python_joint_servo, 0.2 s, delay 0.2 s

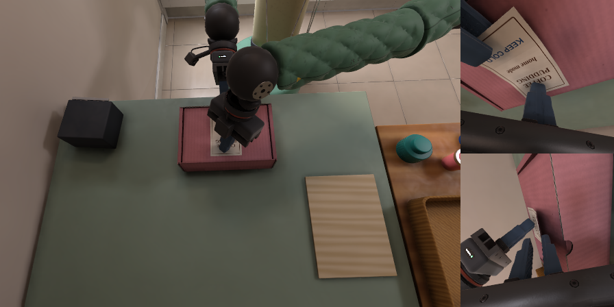R joints 6 -2 -26 101 -2 -38 -87, 780 95 102, 85 40 -34, -31 -14 -94, 15. L joints 42 29 -51 91 40 -78 25, 866 133 90, 35 -13 -93, 34 94 0, 0. Torso joints 901. Base. Camera 1041 234 624, -29 -15 -95, -40 92 -2
right.servo_j([0.109, -0.035, -0.459, 1.771, -0.030, -0.655, -1.526])
right.gripper.move(0.015)
left.servo_j([0.726, 0.514, -0.898, 1.589, 0.691, -1.357, 0.430])
left.gripper.move(0.000)
torso.move(0.901)
base.move(0.000, 0.000, 0.000)

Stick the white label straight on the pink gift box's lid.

right.servo_j([0.022, 0.008, -0.463, 1.922, -0.034, -0.710, -1.523])
right.gripper.move(0.060)
left.servo_j([0.710, 0.531, -0.908, 1.675, 0.679, -1.395, 0.487])
